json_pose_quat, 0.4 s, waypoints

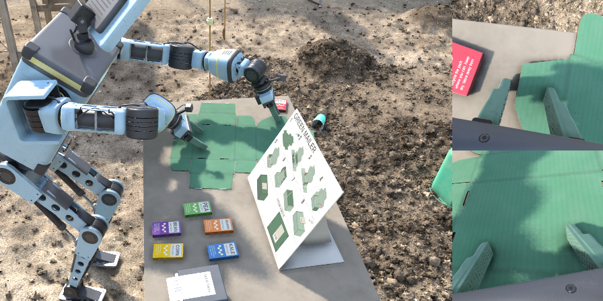R 526 32 818, 71 23 -66, 30 -95 0, 96. L 795 228 823, 45 -3 -89, 8 -99 8, 44. Base. Camera 817 -1610 1948, -10 81 -58, 99 13 1
{"right": {"position": [0.526, 0.032, 0.818], "rotation": [0.063, -0.901, -0.140, -0.405], "gripper": 0.096}, "left": {"position": [0.795, 0.228, 0.823], "rotation": [0.029, 0.971, 0.049, 0.231], "gripper": 0.044}, "base": [0.000, 0.000, 0.000]}

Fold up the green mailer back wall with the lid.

{"right": {"position": [0.525, 0.030, 0.800], "rotation": [0.058, -0.910, -0.142, -0.386]}, "left": {"position": [0.797, 0.214, 0.832], "rotation": [0.142, 0.954, 0.083, 0.251], "gripper": 0.045}, "base": [0.000, 0.000, 0.001]}
